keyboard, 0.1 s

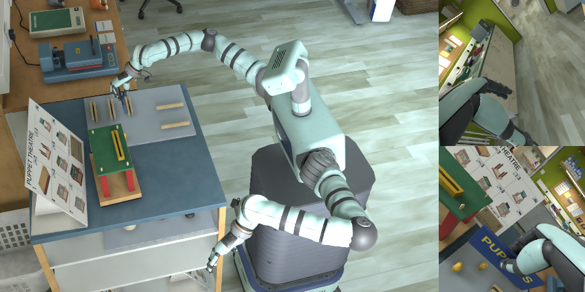R -340 1314 1503, -5 100 2, -96 -4 -28, 1, tips 13 31 104, 17 44 106, 4 45 105. L 45 1321 804, 0 100 0, 76 0 65, 81, tips 13 10 103, 18 -89 104, 3 -90 105. Base. Camera 1525, 2 72 69, 100 -3 0

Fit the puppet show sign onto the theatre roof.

R> d2 r6 s28 j1 x1
